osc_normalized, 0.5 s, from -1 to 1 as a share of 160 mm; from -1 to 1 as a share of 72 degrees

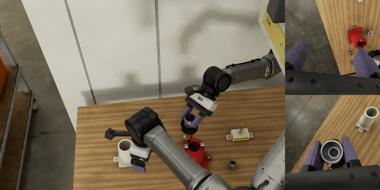R 334 43 286, 61 49 -62, 62 -78 0, 39. L 499 198 361, 2 -7 -100, -42 -90 5, 94. Base. Camera 485 709 1262, 0 -64 -77, -99 8 -7

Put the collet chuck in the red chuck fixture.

[-0.128, 0.056, -0.147, 0.005, -0.006, 0.000, 1.00, 0.000, 0.000, 0.000, 0.000, 0.000, 0.000, -1.00, 0.000, 0.000, 0.000]
